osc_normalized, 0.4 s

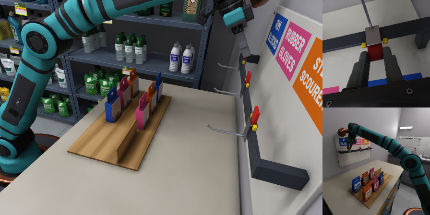R 966 -248 322, 49 -22 -84, 40 92 -1, 23. Camera 643 -777 481, 14 82 -55, 99 -12 6

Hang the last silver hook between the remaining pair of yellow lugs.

[0.000, -0.005, -0.029, -0.001, -0.013, -0.002, 1.00]
